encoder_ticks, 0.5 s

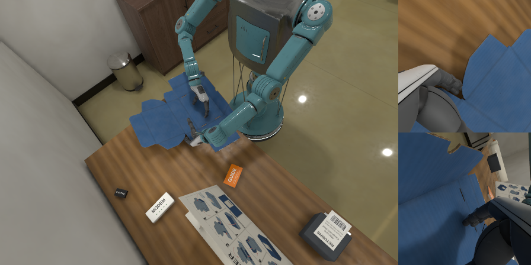R joints 50 29 -70 96 49 -41 -35, 489 -22 15, 42 4 -91, 5 100 7, 96, tips 14 -12 121, 19 95 127, 4 106 125. L joints 59 3 -13 32 59 -69 58, 637 57 73, -11 -97 -21, -51 -12 85, 96, tips 15 12 123, 21 -102 125, 4 -106 126. Torso joints 303. Base. Camera 821 547 960, -21 -43 -88, -74 66 -14
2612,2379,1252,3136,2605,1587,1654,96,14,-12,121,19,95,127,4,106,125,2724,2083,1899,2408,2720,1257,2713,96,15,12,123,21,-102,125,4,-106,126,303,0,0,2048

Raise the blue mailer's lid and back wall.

2611,2375,1244,3123,2607,1583,1648,83,18,-8,122,24,92,127,4,106,126,2541,2129,1897,2738,2787,1284,2691,88,15,12,123,22,-96,126,4,-106,126,302,0,0,2048
